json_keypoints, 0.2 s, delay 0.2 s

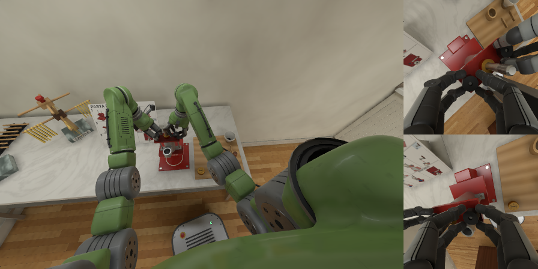R 544 -42 282, 8 28 -96, -49 -82 -29, 16, tips 18 -16 147, 18 16 147, -18 17 146, -18 -16 147. L 570 57 282, -8 -29 -96, -81 -53 23, 16, tips 19 16 147, 18 -16 147, -18 -17 147, -18 17 147. Base. Camera 104 -25 845, 56 -20 -81, -34 -94 0
{"right": {"points": [534.4, -75.6, 396.7, 552.8, -26.6, 287.2, 535.3, -56.4, 276.9], "thumb": [18.5, -16.0, 146.5], "index": [18.4, 16.1, 146.5], "middle": [-18.4, 16.8, 146.5], "ring": [-18.4, -16.3, 146.5]}, "left": {"points": [579.4, 91.1, 396.7, 555.3, 47.1, 286.2, 584.8, 66.5, 278.0], "thumb": [18.6, 16.1, 146.7], "index": [18.4, -16.2, 146.7], "middle": [-18.4, -17.0, 146.7], "ring": [-18.4, 16.6, 146.9]}, "base": [0.0, 0.0, 0.000]}

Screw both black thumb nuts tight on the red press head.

{"right": {"points": [536.1, -68.2, 393.1, 554.0, -33.5, 279.0, 534.5, -47.3, 274.3], "thumb": [18.5, -9.3, 144.5], "index": [18.4, 6.5, 143.5], "middle": [-18.4, 7.2, 143.6], "ring": [-18.4, -6.9, 143.6]}, "left": {"points": [577.5, 83.8, 394.0, 560.3, 54.3, 278.5, 579.9, 57.8, 276.5], "thumb": [18.6, 8.2, 143.7], "index": [18.4, -4.3, 142.7], "middle": [-18.4, -5.3, 142.7], "ring": [-18.4, 4.3, 142.3]}, "base": [0.1, -0.1, 0.000]}
